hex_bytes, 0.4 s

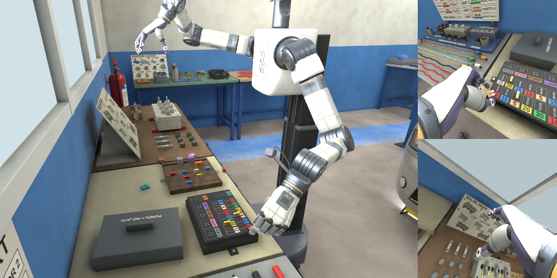R -241 91 1171, 0 100 0, -98 0 -19, 96, tips 15 -12 123, 21 106 124, 4 106 125, -13 107 122, -28 104 102. L 125 499 558, -42 88 22, 45 0 89, 15, tips 15 -25 125, 15 -68 125, 7 -43 74, -10 -40 66, -22 -39 59. Base. Camera 1352, 0 39 92, 100 0 0

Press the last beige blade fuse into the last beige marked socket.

8008008008008008000008008008008008008008008008008008008008008008007C7803802823B0D7DFD77800800800800800800800800800800800800800800800800800800
